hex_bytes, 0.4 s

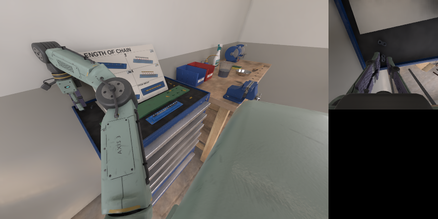R -429 323 458, 0 100 0, 54 0 -84, 18. Base. Head -49 37. Camera 354, 0 60 80, 100 0 0

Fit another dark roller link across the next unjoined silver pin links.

8137FB86D80080081FDA3800800800800800
